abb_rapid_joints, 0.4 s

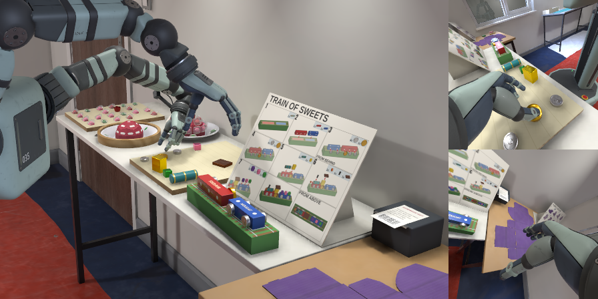R joints 152 11 48 88 55 -26 -15, 550 -88 328, 0 0 -100, 100 0 0, 81, tips 13 -10 103, 18 89 104, 3 90 105, -11 90 102. L joints 127 67 -11 51 -5 -99 -96, 301 553 64, -48 -30 -82, -54 84 1, 30, tips 13 -10 104, 12 -69 105, 6 -37 62, -8 -34 55. Torso joints 624. Base. Camera 729 -1238 685, -12 94 -33, 99 13 1
T_ROB_R: MoveAbsJ [151.9,11.3,48.5,87.6,54.6,-25.8,-14.6], vmax, fine, tool0;
T_ROB_R: g_MoveTo 80.6;
T_ROB_R: Set_thumb [12.5,-10.3,103.3];
T_ROB_R: Set_index [17.8,89.0,104.3];
T_ROB_R: Set_middle [3.3,89.6,105.3];
T_ROB_R: Set_ring [-10.6,89.9,102.2];
T_ROB_L: MoveAbsJ [126.7,66.7,-11.2,50.7,-5.5,-98.9,-95.7], vmax, fine, tool0;
T_ROB_L: g_MoveTo 30.3;
T_ROB_L: Set_thumb [12.6,-9.7,104.5];
T_ROB_L: Set_index [12.3,-68.7,104.9];
T_ROB_L: Set_middle [5.7,-36.6,62.1];
T_ROB_L: Set_ring [-8.1,-33.7,55.3];
Set_torso [624.0];
Set_base [0.0,0.0,0.0];

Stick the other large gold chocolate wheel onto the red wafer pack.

T_ROB_L: MoveAbsJ [115.9,68.3,-2.6,43.7,-5.4,-102.2,-97.1], vmax, fine, tool0;
T_ROB_L: g_MoveTo 30.4;
T_ROB_L: Set_thumb [12.7,-10.1,104.5];
T_ROB_L: Set_index [12.3,-68.2,104.9];
T_ROB_L: Set_middle [5.7,-36.6,62.2];
T_ROB_L: Set_ring [-8.1,-33.7,54.8];
Set_base [-0.2,0.0,0.0];
